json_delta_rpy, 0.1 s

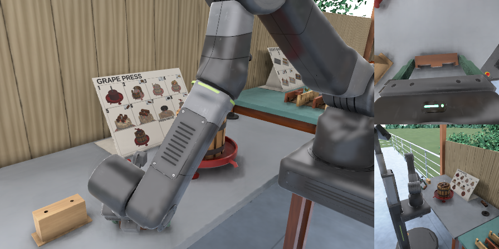R 327 451 22, 40 -44 -80, -74 -67 0, 110. Base. Camera -105 741 440, 67 -67 -34, -70 -71 2

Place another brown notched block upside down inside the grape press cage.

{"arm": {"position": {"x": 1.1, "y": -1.1, "z": 0.7}, "rotation": {"roll": 5.9, "pitch": 5.8, "yaw": 0.4}}}
